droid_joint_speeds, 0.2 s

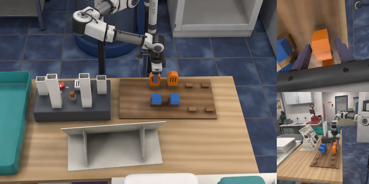R joints 44 100 -97 128 94 -78 -4, 595 127 90, 0 0 -100, -100 4 0, 54. Torso joints 684. Base. Camera 1937 -79 1541, -65 6 -76, 6 100 3

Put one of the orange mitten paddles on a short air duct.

[-0.01, -0.03, -0.04, -0.01, -0.05, 0.02, 0.00, 0.50, 0.000, 0.000, 0.000, 0.00]
